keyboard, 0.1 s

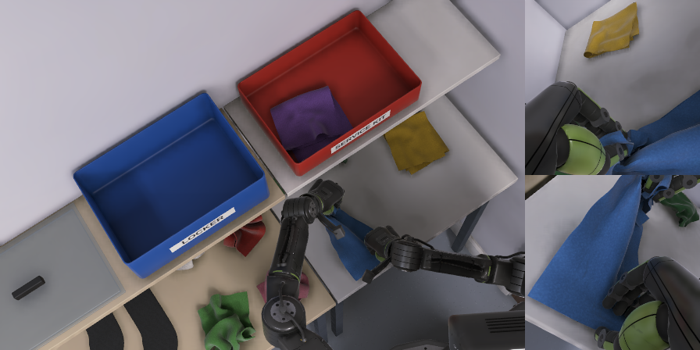R 122 1914 525, 8 99 -10, -53 13 84, 21, tips 15 29 124, 21 65 125, 4 65 125, -12 65 121, -28 67 109. L 4 1848 639, 0 100 0, -61 0 -79, 0, tips 16 -39 124, 23 -53 126, 4 -50 126, -13 -47 121, -28 -49 110. Base. Camera 1932, -9 92 37, 100 10 0

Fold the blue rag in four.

L> a1 f1
